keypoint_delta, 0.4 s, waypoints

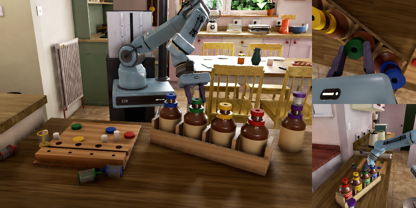R 118 288 818, 17 81 -56, -96 1 -27, 36. Base. Camera 464, 0 35 94, 100 -1 0

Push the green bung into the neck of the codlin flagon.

R503501498506505507487502500 B500500500
